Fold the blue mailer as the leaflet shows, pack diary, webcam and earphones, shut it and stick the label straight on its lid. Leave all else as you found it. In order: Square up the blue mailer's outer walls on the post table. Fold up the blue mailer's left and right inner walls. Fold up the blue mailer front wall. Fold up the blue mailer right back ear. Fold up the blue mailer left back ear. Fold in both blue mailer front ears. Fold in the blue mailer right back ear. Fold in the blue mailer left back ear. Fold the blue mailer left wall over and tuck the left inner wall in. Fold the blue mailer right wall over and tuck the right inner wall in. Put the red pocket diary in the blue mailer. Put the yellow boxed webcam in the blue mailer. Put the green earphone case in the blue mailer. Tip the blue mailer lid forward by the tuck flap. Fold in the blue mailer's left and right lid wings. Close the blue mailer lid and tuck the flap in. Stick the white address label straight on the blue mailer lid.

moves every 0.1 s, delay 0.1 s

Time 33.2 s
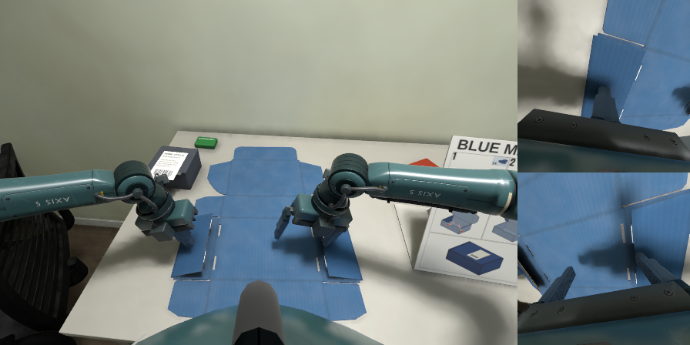C545 R521624320475597500597525499106e602557290 L455628320526597500597474500000e381554280 E500544

R530470500499500483460 L472466501500500515500
R525464501498505486460e502473504 L468462501501500517500
R513461503498512492460 L472462498500497515500
R497471505497523494460 L497473484499482509500
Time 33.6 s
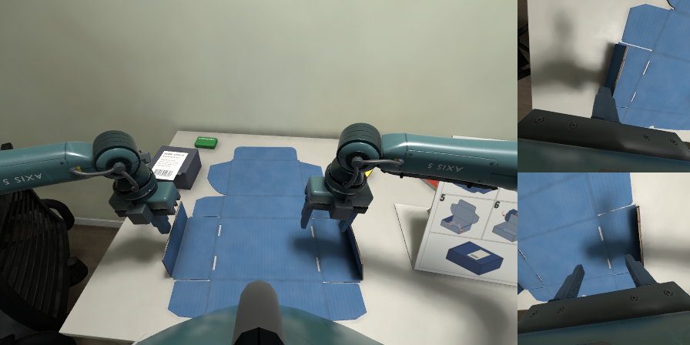C545 R531609320494600500600506493069e604547290 L443612320506600500600494500000e378546279 E500544

R483486507495533495460 L524487471499468504500
R476493510494538496460 L537497466500461501500e516501518
R474495510495538496460 L540502464500459500500e519503521
R470499511494538495462 L541507462500460500500
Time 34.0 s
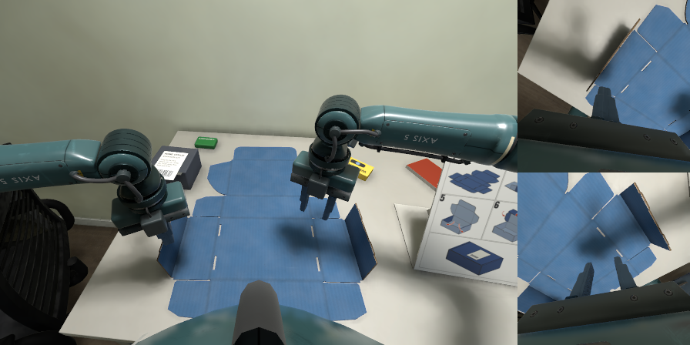C545 R524603324499600493584497446033e595544297 L453607308500600501589500546000e381543283 E500544

R466504513492538494500 L541512462499461500500
R462509514491537494500 L540517463499463499500
R460514515491536494500 L540520463500464499500
R465526513490533493500 L540521463500465499500
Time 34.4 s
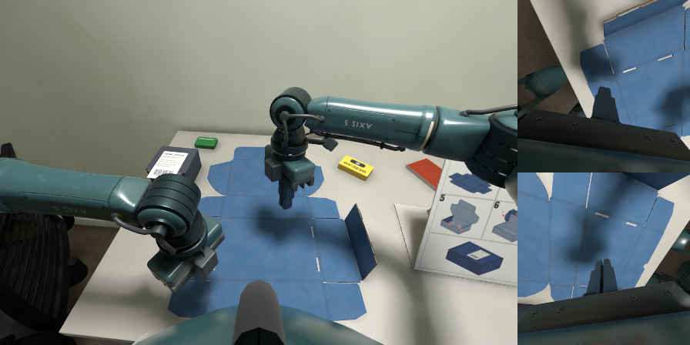C545 R508605329501598480541481410000e577545305 L472613291500600500549500587000e394550294 E500544

R473537511490529494500 L539521464500467499500
R484538507493521495500 L532518470500473500500
R493530503495512497500 L522512479500480500500
R497517501498506499500 L511506489500489499500
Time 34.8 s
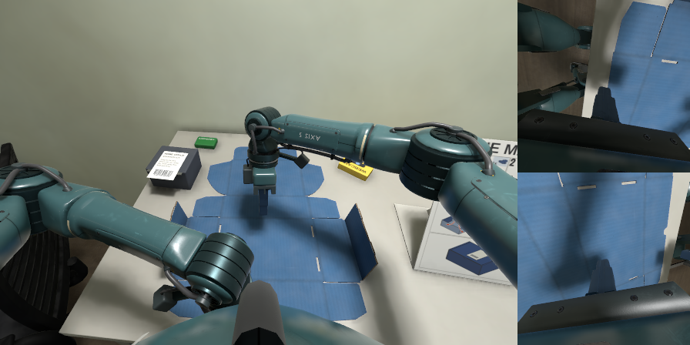C545 R498619333500594467502467406000e559554308 L487622276500600500507500600000e414564300 E500544

R499506501 L503502497
hold
hold
R510500503 L513500500
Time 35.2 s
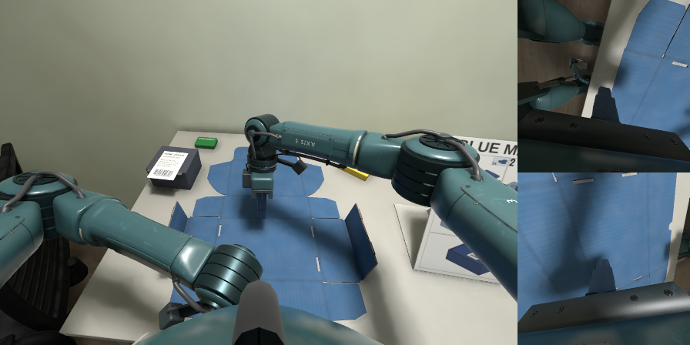C545 R498622334500594466499466406000e556556307 L489623275500600500501500600000e418567300 E500544

R519500505 L524500499
R515500504 L518500499
hold
R499499500 L500500500
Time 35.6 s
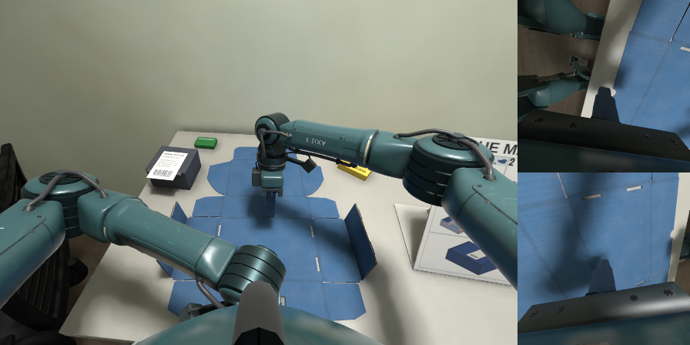C545 R503622335499594466499466406000e560556307 L495623275500600500501500600000e424568302 E500544

hold
R500501500 L500502500
R499509498 L498509500
R498518496 L496517500
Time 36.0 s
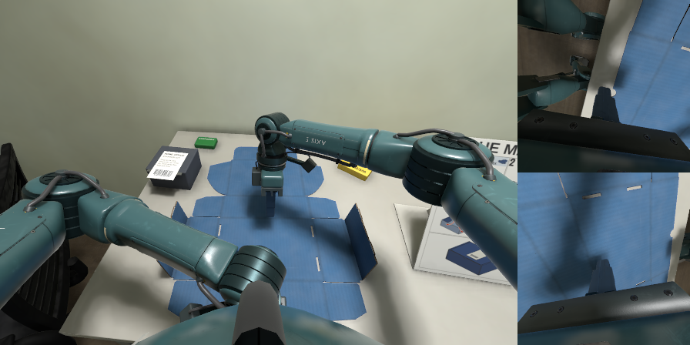C545 R503623335499594466499466406000e560556307 L495623275501600500501500600000e425569302 E500544

R498522497 L496521500
R498521498 L497521500
R499515499 L499516500
R500509499 L500509500
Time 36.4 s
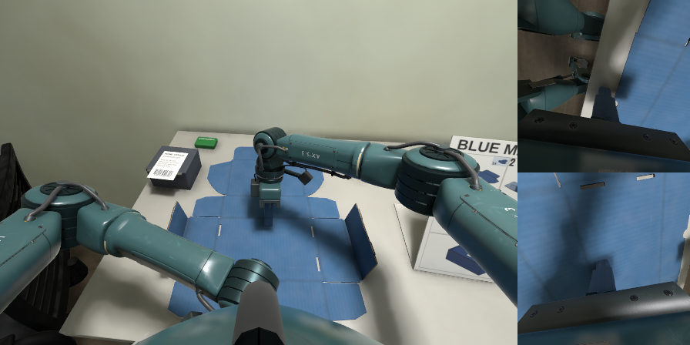C545 R502631334500594466499466406000e558560306 L494632275500600500501500600000e423572299 E500544

hold
hold
L500501503
R500504500 L500499507
L500499511
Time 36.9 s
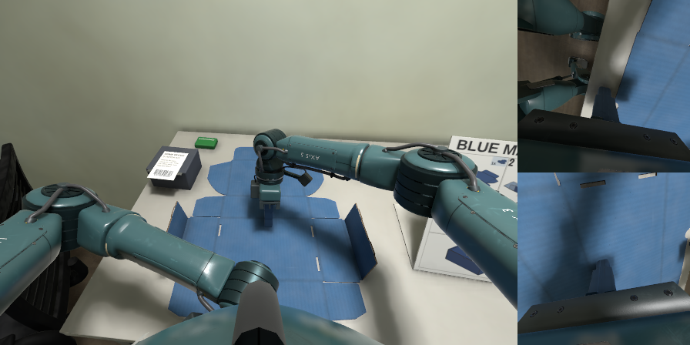C545 R502632334499594466499466406000e558561306 L494633275500600500501500600000e423573299 E500544

L500499510
L500498506
L500496503
L500493502
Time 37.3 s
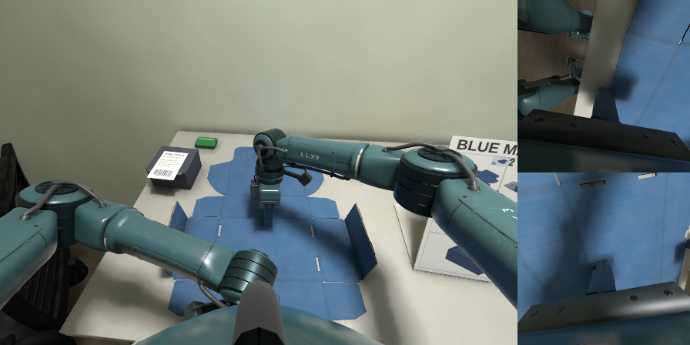C545 R502632334500594466499466406000e558561306 L494633278500600500501500600000e422571300 E500544

L500490502
L500487504
L500484506
L501482510
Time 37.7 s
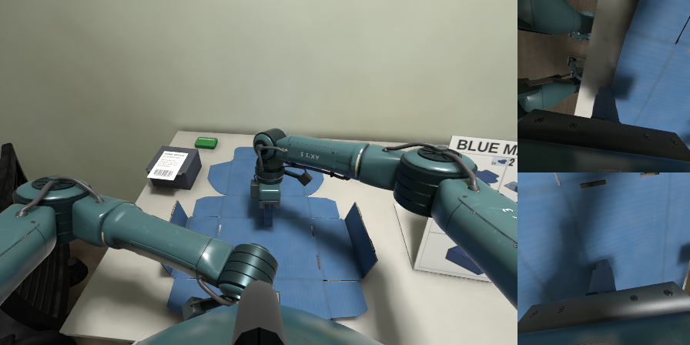C545 R502631334500594466499466406000e558560306 L494629279500600500501500600000e421570301 E500544

L501481513
L500481519
L500482524
L501485531502499500500
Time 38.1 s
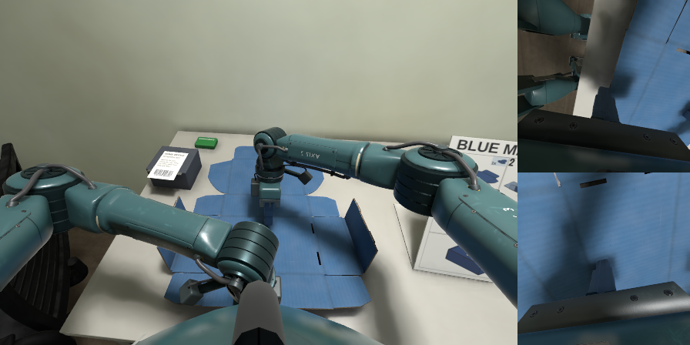C545 R502631336499595468499468405000e558560307 L494621282500600498502502600000e421565302 E500544

L502489535503499500500
L501494534505500500500
L501501534509500500500
L501510532514499500500
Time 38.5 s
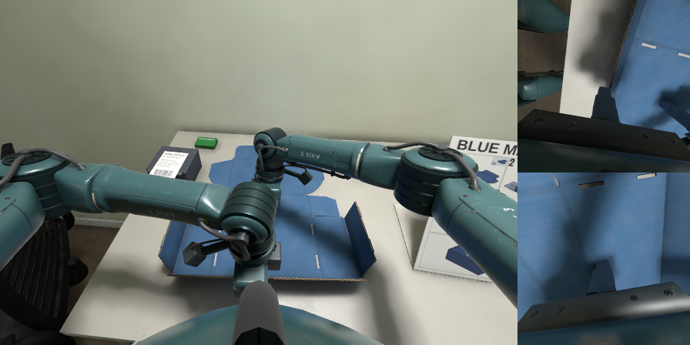C545 R502631335500595468499468405000e558560306 L494615292500600500501500600000e419560304 E500544

L501517528517499499500
L501522521516500499500
L501516518515500499500
L500514513512500500500
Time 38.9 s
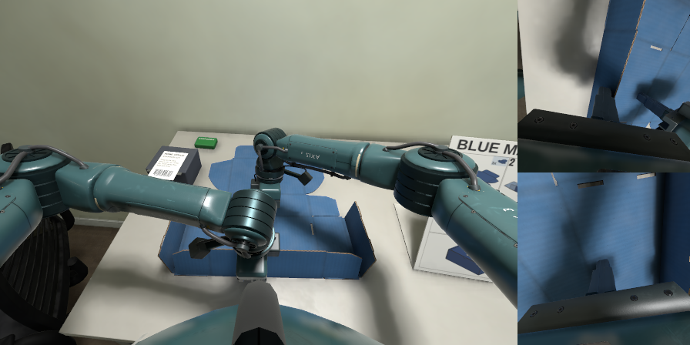C545 R502631335499594467499467406000e558560306 L494619305501597523501477597000e419559304 E500544

L500513510510500500500
hold
L500504501
L500502500500500500500
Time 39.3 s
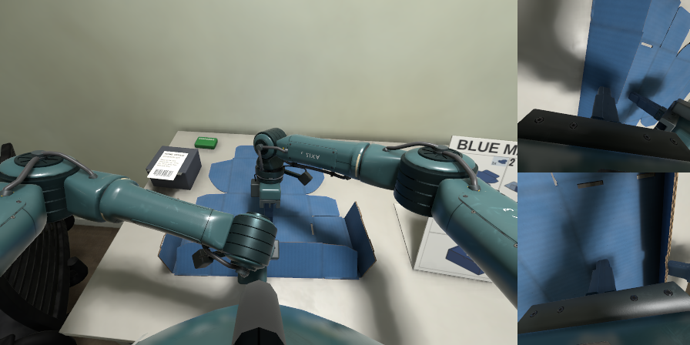C545 R502632335499594467499467406000e558560306 L494623310501593537501463593000e421561304 E500544

hold
L500503500500500500500
L500505502502500500500
L500506503503500500500
L500506502
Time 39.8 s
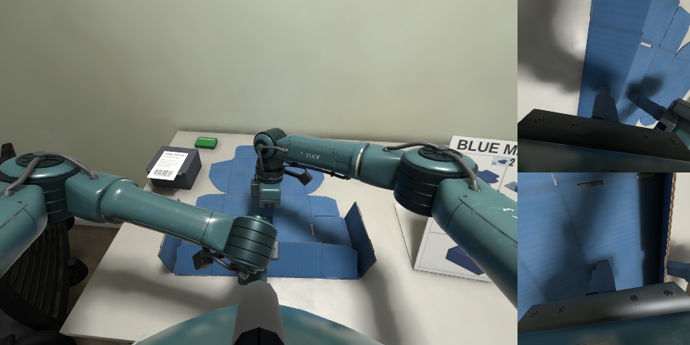C545 R502632335499594467499467406000e558560306 L494623310501592539501461592000e421561304 E500544

hold
hold
hold
hold
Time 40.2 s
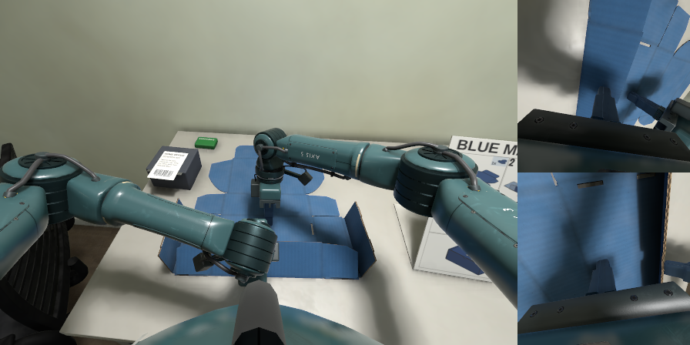C545 R502632335499594467499467406000e558560306 L494624311501591541501459591000e421562304 E500544

R500502496
R502498497499498500500
R511488501500492502500
R522477508502484504500
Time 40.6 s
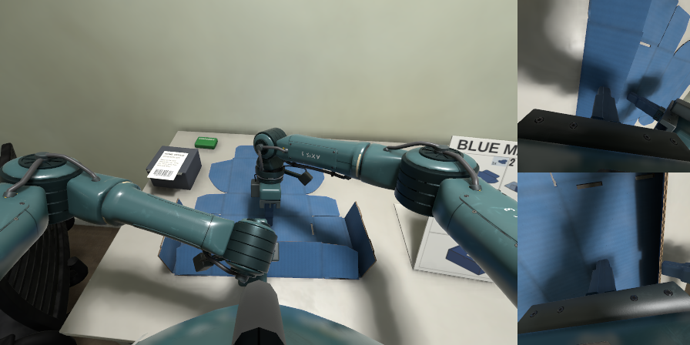C545 R502631334500594467500467406000e559560306 L494624311501591541501459591000e421562303 E500544

R536479516505473507500
R547487520506465509500
R552491522507462510500
R551492521507462510500
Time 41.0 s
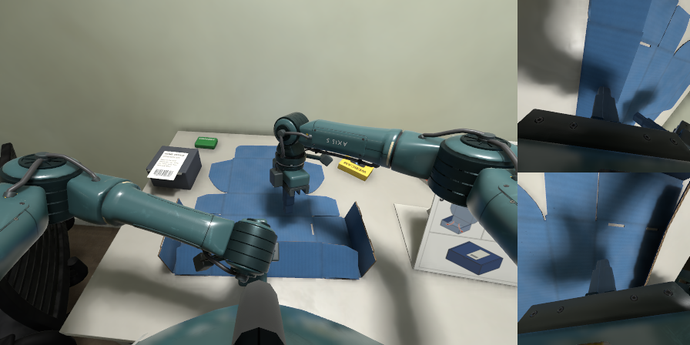C545 R517623340502596474539475411000e571554306 L494624311501591541501459591000e421562304 E500544

R548495517507461508500
R546499512508461506500
R543503506509461505500
R541506503509461504500
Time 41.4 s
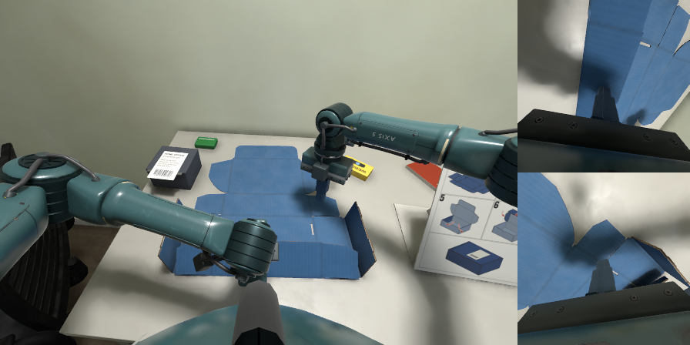C545 R539621348501599486584491447000e588551301 L494624311501591541501459591000e421562303 E500544

R535513501508466503500
R527520500506473502500
R515523500503484501500
R504522500501495500500e499504500
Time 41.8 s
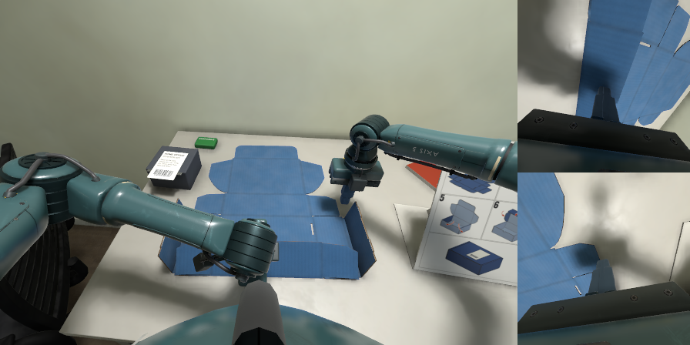C545 R554626349500600499600500495000e600552293 L494624311501591541501459591000e421562304 E500544

R499516501e496503502 Le501498501
R499508501
R500504500
hold
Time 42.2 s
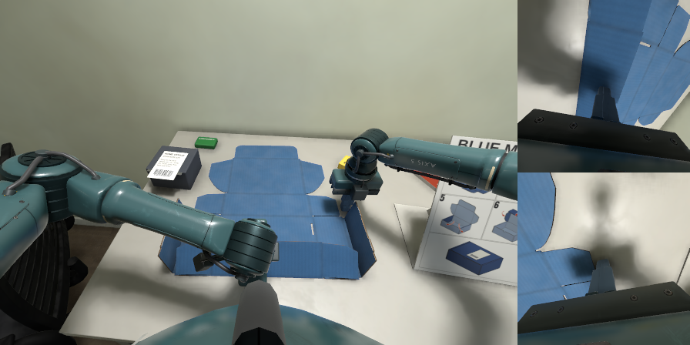C545 R555633349500600500600500499000e600554293 L494624311501591541501459591000e421561304 E500544

hold
R498501501
R495500502
R492500502
R492500501
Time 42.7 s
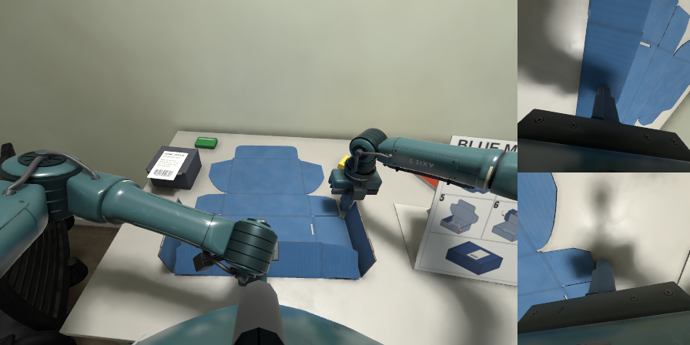C545 R555633349500600500600500499000e599554293 L494624311501591541501459591000e421561304 E500544

R495498501
R496496500
R497493500
R496490499
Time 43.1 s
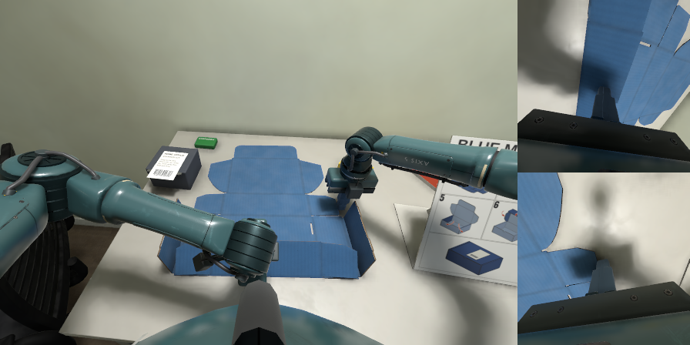C545 R553632349501600500600499499000e598554294 L494624311500591541501459591000e421561304 E500544

R495487499
R493485499
R490483499
R487481499
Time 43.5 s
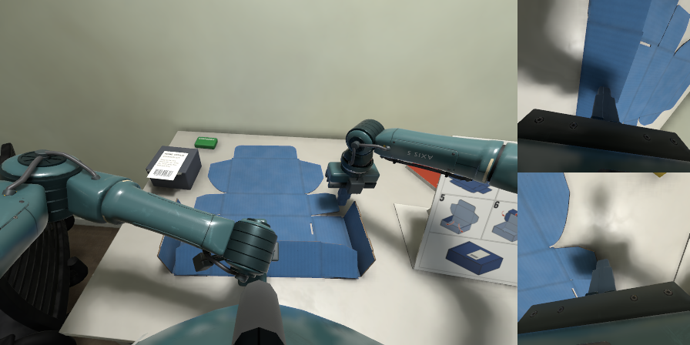C545 R552627349501600500600499499000e598551294 L494624311500591541501459591000e421561304 E500544

R483482499
R479484499
R474487499
R470492499
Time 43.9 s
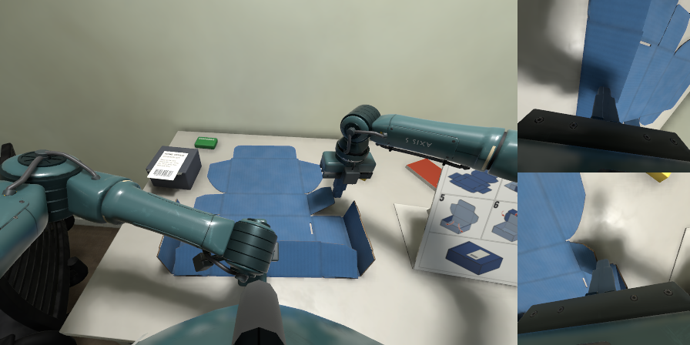C545 R546618350501600501600499499000e596548296 L494624311500591541501459591000e421561304 E500544

R468499499499499504500
R472503500500500508500
R474511500500500515500
R477519501500500520500
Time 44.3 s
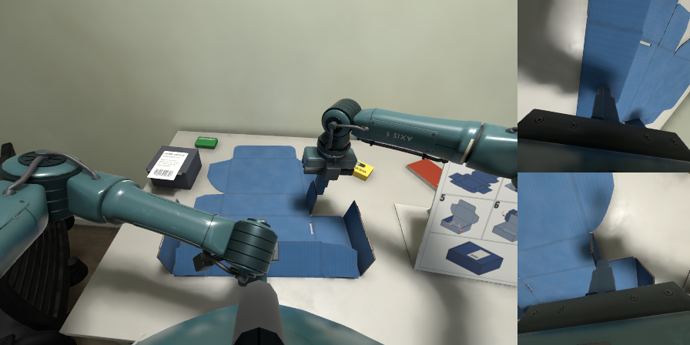C545 R533617349495600500600505499000e591549299 L494624311500591541501459591000e421561304 E500544

R482521501500500522500
R486520501501500520500
R488518500501500514500
R491516500500500508500
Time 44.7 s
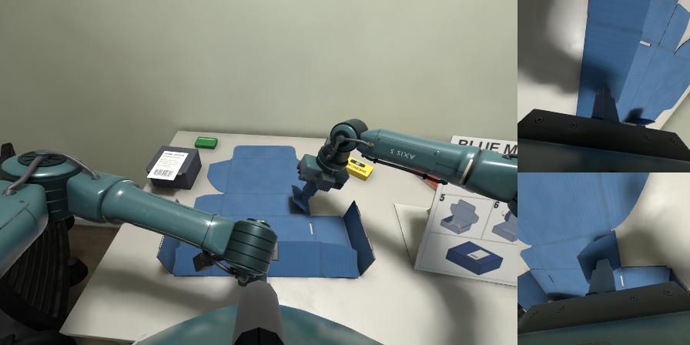C545 R524625349465594500594535500000e594559295 L494624311500591541501459591000e421561304 E500544

R494512500500500504500
R497509500
hold
hold
